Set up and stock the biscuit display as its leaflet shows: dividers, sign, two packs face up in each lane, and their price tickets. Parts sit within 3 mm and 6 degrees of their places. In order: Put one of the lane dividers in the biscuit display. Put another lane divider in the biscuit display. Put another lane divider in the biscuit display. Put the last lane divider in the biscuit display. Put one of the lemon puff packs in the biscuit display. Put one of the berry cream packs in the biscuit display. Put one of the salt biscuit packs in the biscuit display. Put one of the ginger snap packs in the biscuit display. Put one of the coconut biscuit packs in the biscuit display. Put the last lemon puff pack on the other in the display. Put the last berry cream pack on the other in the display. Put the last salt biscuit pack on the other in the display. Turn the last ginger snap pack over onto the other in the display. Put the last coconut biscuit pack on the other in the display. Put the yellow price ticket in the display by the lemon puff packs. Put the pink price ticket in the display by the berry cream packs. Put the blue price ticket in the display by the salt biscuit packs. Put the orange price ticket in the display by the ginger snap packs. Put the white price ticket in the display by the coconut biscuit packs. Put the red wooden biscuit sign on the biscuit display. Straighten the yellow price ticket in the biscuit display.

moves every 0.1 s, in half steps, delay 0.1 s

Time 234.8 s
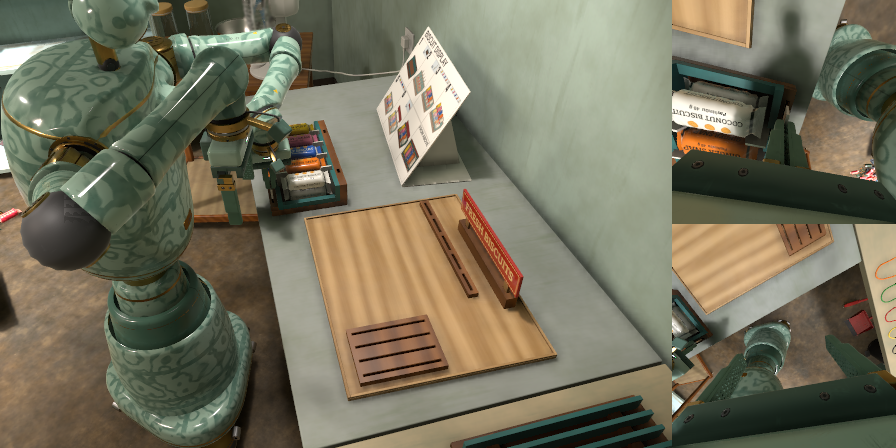C541 R458634421499600500496500400110e421596361 L456693509497598518402501481003e465627570

L501510498
L501510498
L498510499
L497510500
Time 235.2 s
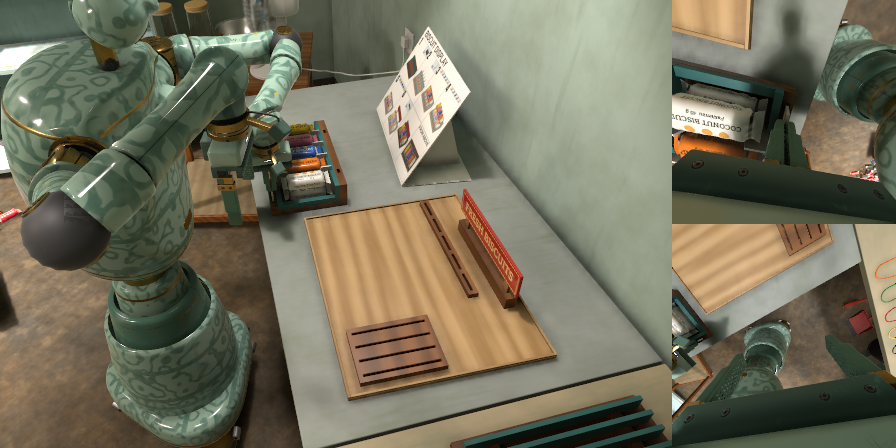C541 R458634421499600500496500400110e421596361 L456695508497598518402501481003e466629569

L500508497498500499500
L502504494494500498500
L500504497488500499500
L500504500482500497500
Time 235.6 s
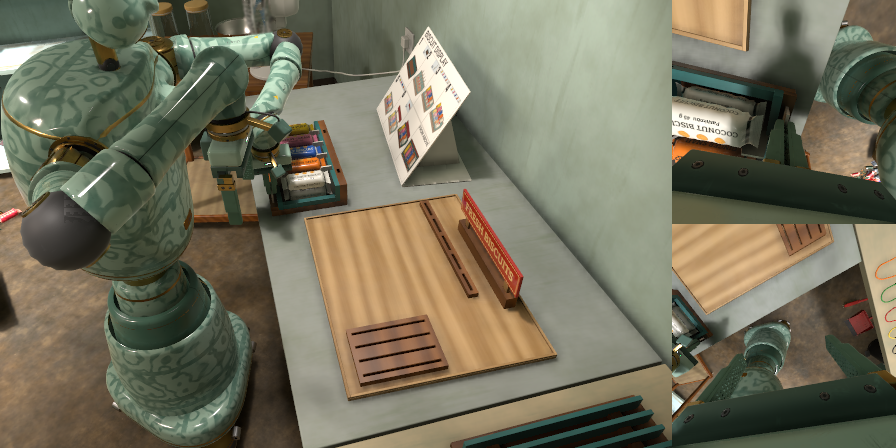C541 R458634421499600500496500400110e421596361 L456696508498599516402501481003e465630570

L500506500481500496500
L500508500485500496500
L500508500487500498500
L498508499490500497500
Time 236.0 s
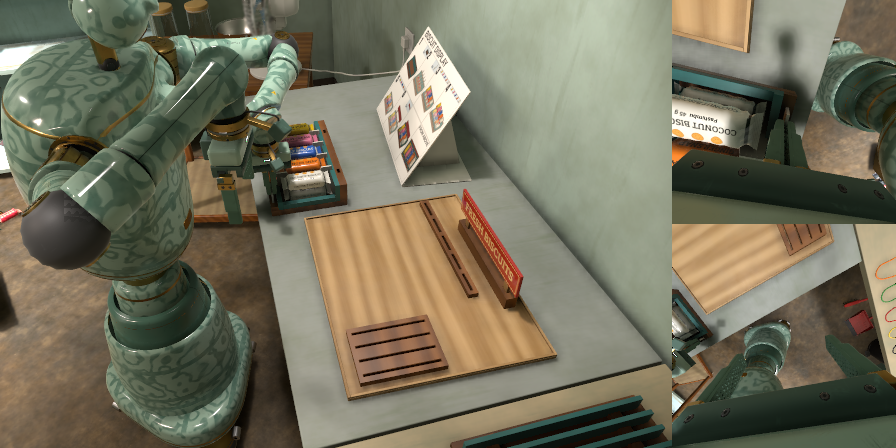C541 R458634422499600500496500400110e421596361 L456698509500600505402501481003e462635577

L498504499494500498500
hold
hold
hold
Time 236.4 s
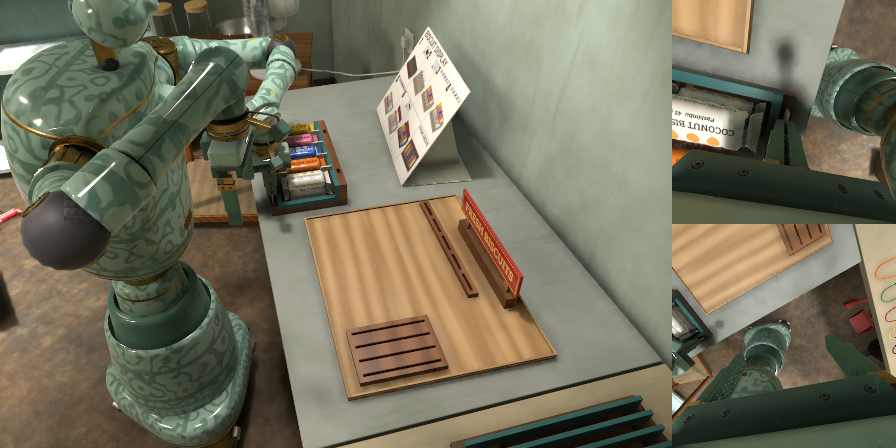C541 R458634421499600500496500400110e421596361 L455699509501600501402501481003e460637580

L500500497498500499510
L500500497498500499509
L501500498
L500500500499500502500
hold
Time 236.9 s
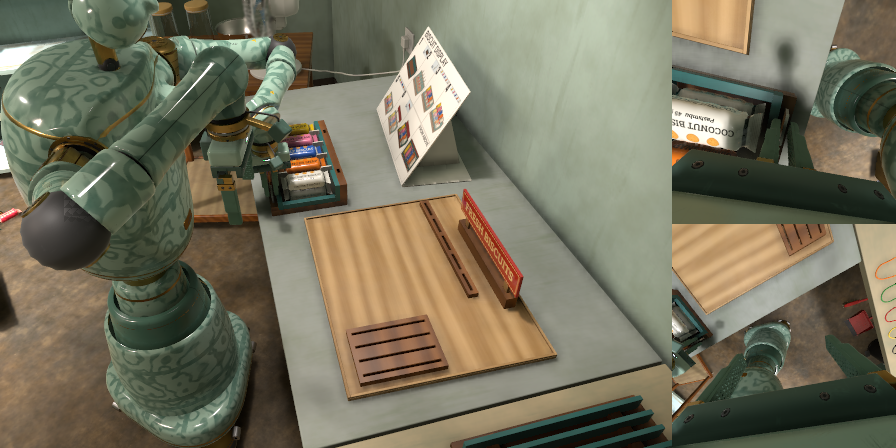C541 R458634421499600500496500400110e421596361 L455699509501600501402501481012e460637580

hold
L500490500
L500466500
L500440500
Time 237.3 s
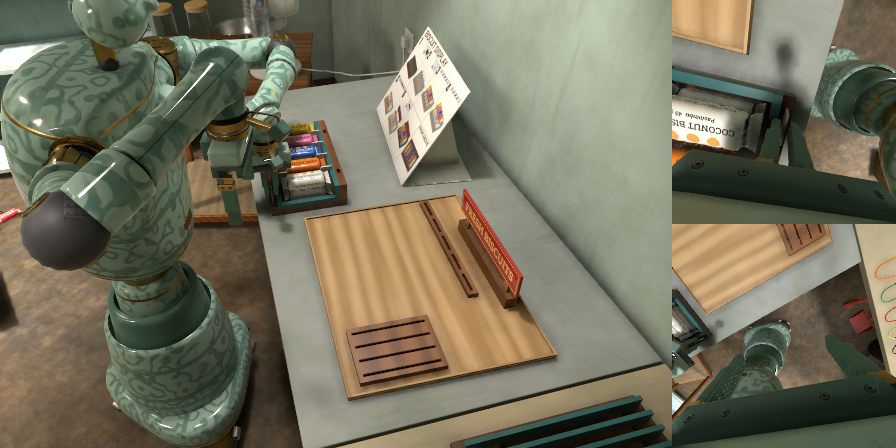C541 R458634421499600500496500400110e421596361 L456698509501600500402501481012e460637580

L503416500e504440501
L516408499e502436501
L538416499e498442499
L564434495e500458497
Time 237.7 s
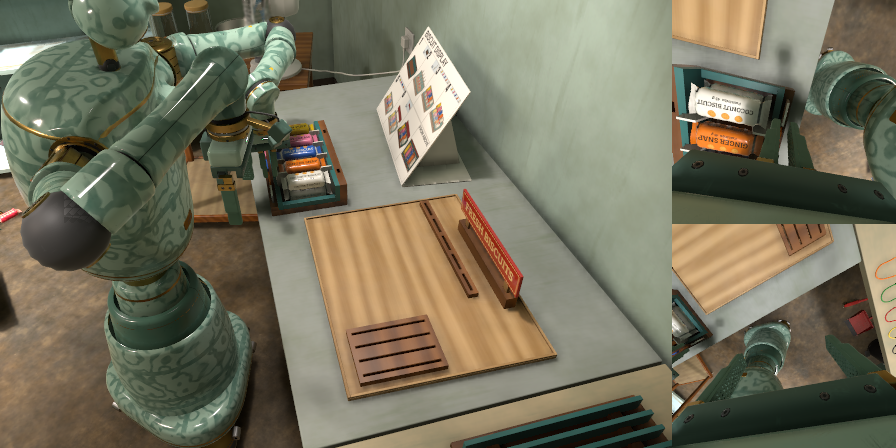C541 R458634421499600500496500400110e421596361 L457682509501600500402501481012e461625581

L585460493e505484486
L598480493
L602492494
L601498495
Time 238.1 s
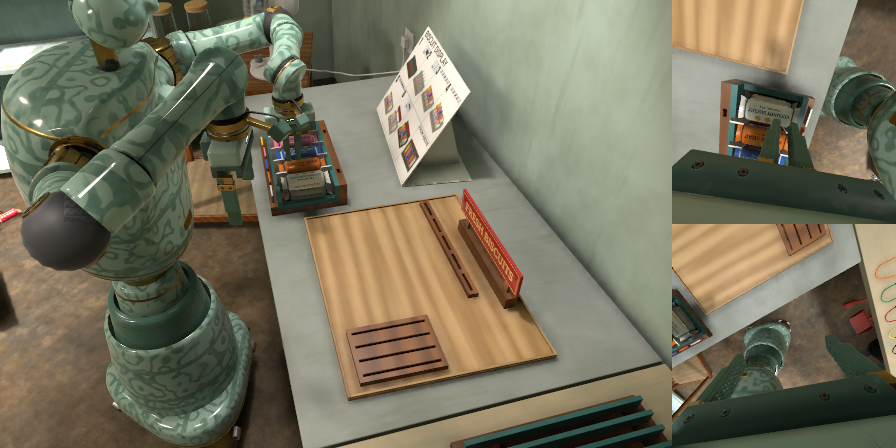C541 R458634421499600500496500400110e421596361 L475672507500600500402500481012e462620578

L604500495
L602502494
L595502493
L584502495
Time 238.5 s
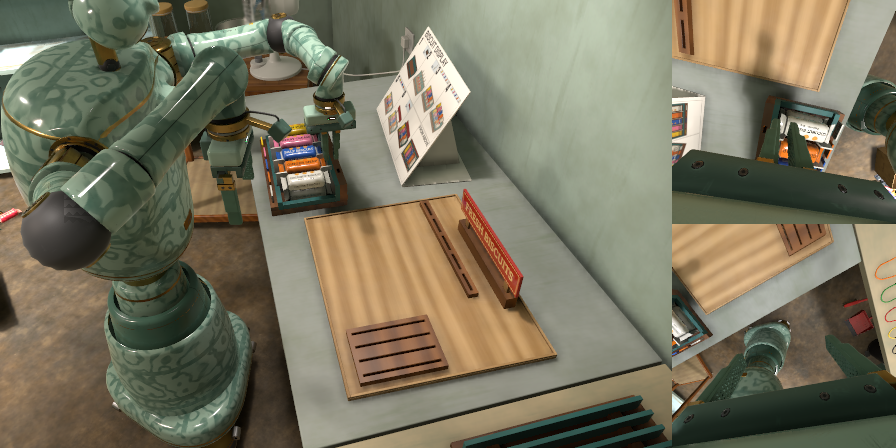C541 R458634421499600500496500400110e421596361 L497672506499600500402499481012e465622571

L565502496
L541500498500500497500
L520500500
hold
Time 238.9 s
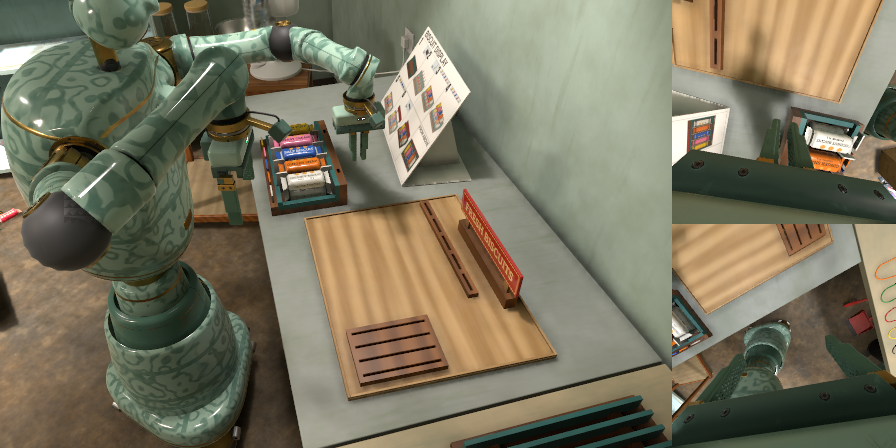C541 R458634421499600500496500400110e421596361 L511672505499600500402499481012e467623563

hold
hold
hold
hold
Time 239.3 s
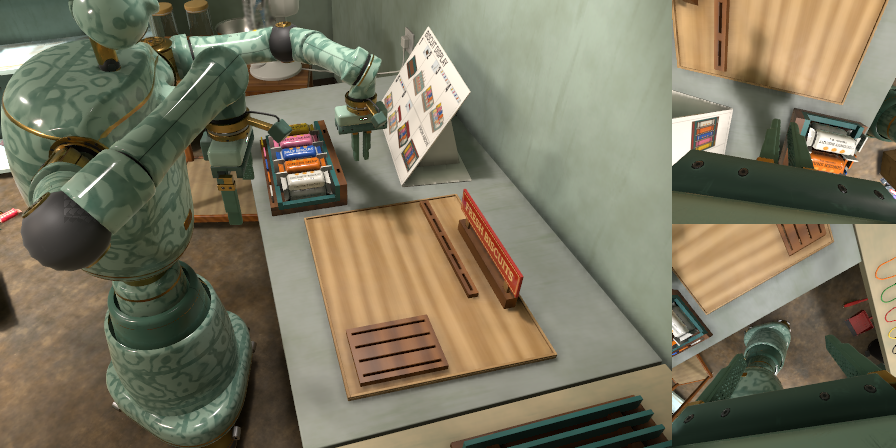C541 R458634421499600500496500400110e421596361 L512672506500600500402500481012e468623563

B502498500
B504496500
B507494500
B510492500
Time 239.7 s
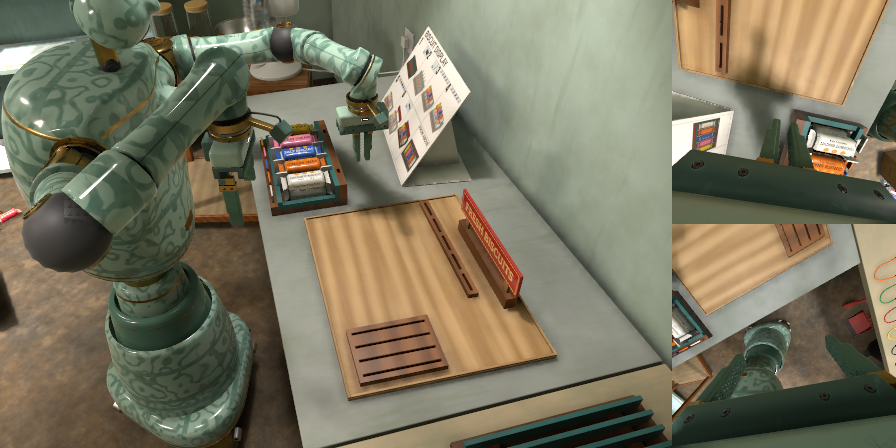C541 R459634420499600500496500400110e422596360 L513672504500600500402500481012e468623562

B512490500
B514488500
B516486501
B518484501
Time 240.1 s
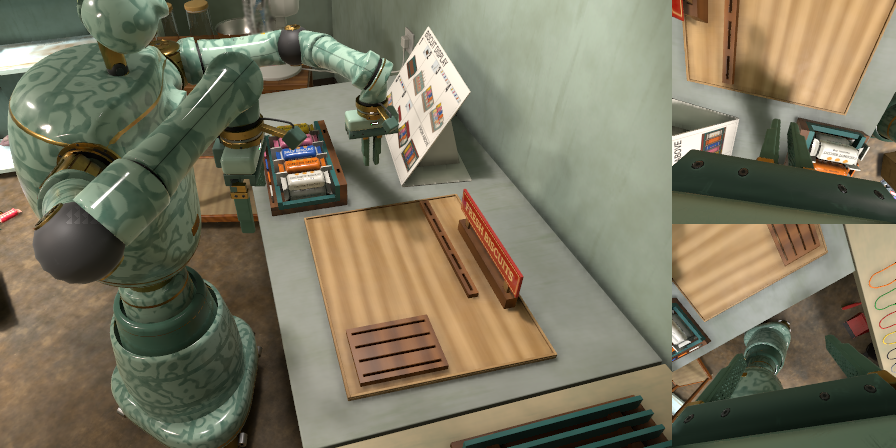C541 R465634415499600500496500400110e426596356 L518672500500600500402500481012e473624557

B519483500
B521481500
L498498499 B522480501
B523480501
